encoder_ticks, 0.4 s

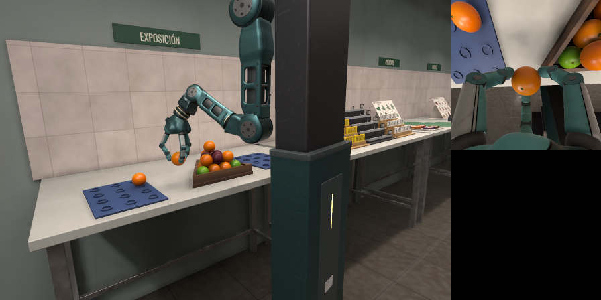R joints -11 -7 129 24 -86 153, 363 112 124, 1 7 -100, -71 -71 -6, 48, tips 0 -32 152, 28 16 152, -29 17 152. Torso joints 798. Base. Camera -437 603 323, 72 -66 -19, -68 -73 -4
1919,1974,3518,2321,1071,3794,48,0,-32,152,28,16,152,-29,17,152,798,0,0,2048

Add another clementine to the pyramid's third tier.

2199,1967,3590,2441,977,3701,34,0,-25,150,18,8,148,-20,10,148,798,0,0,2048
